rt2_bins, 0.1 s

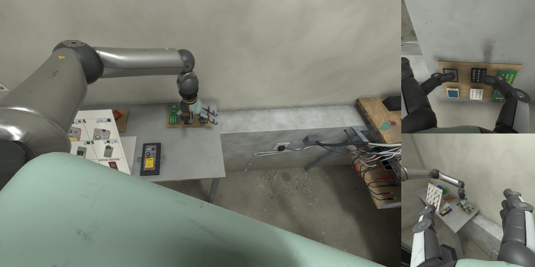R 400 -291 553, 42 90 -15, 91 -42 2, 126, tips 0 -75 145, 23 74 147, 0 74 147, -23 74 147. L 550 205 61, 1 -5 -100, -30 95 -5, 45, tips 0 32 129, 23 -102 129, 0 -31 131, -23 -102 129. Base. Head 19 60. Camera 117 21 753, 47 16 -87, 32 -95 0

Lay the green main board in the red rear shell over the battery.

0 128 128 128 128 128 128 0 128 128 128 128 128 128 128 128 128 128 128 128 133 149 125 129 128 129 163 128 128 128 128 128 128 128 128 128 128 128 128 128 128 128 128 128
